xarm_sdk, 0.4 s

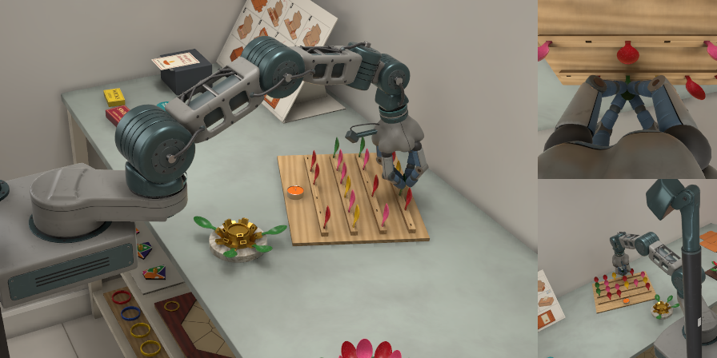R 784 -76 64, 20 -9 -97, 92 36 16, 11, tips 0 -14 156, 13 0 156, 0 16 156, -15 0 156. Base. Camera -285 -1374 1085, 42 74 -53, 88 -48 1
arm.set_servo_cartesian([784.1, -76.5, 64.2, 170.9, 9.1, 110.1])
arm.set_gripper_position(58)
arm.move_thumb(0.0, -14.1, 156.4)
arm.move_index(13.3, 0.0, 156.0)
arm.move_middle(0.0, 15.8, 156.4)
arm.move_ring(-14.6, 0.0, 156.4)
base.move(0.0, 0.0, 0.0)

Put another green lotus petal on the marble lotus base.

arm.set_servo_cartesian([781.8, -75.5, 65.4, 170.9, 9.1, 110.0])
arm.set_gripper_position(0)
arm.move_thumb(0.0, -12.5, 155.5)
arm.move_index(11.3, 0.0, 155.0)
arm.move_middle(0.0, 11.4, 154.9)
arm.move_ring(-10.7, 0.0, 154.4)
base.move(-0.1, 0.0, 0.0)
